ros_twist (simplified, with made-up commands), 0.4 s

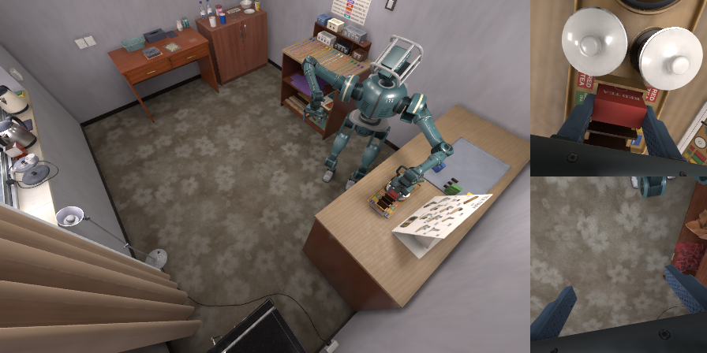R 325 -342 204, 0 0 -100, 0 100 0, 110. L 539 327 78, 1 0 -100, 35 94 0, 55. Base. Camera 1489 3 1298, -45 -30 -84, -52 86 -3

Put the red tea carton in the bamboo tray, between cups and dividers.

right_twist: {linear: {x: 0.000, y: 0.000, z: 0.000}, angular: {x: 0.00, y: 0.00, z: 0.00}}
right_gripper: {position: 0.110}
left_twist: {linear: {x: 0.000, y: 0.000, z: 0.000}, angular: {x: 0.00, y: 0.00, z: 0.00}}
left_gripper: {position: 0.070}
cmd_vel: {linear: {x: 0.000, y: 0.000}, angular: {z: 0.000}}
